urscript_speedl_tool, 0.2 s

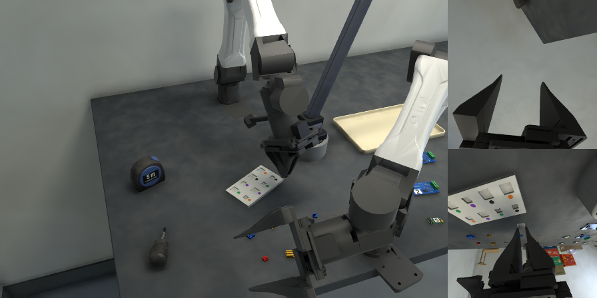R 132 596 669, 32 88 -36, 75 0 67, 13. L 36 509 369, -96 19 -21, 29 64 -71, 75. Camera 640, 0 62 78, 100 0 0

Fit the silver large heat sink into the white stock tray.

speedl(in_tool([0.057, -0.164, -0.049, -0.04, -0.09, -0.16]), a=5) # right
rq_move(217) # right
speedl(in_tool([0.000, 0.000, 0.000, 0.00, 0.00, 0.00]), a=5) # left
rq_move(0) # left
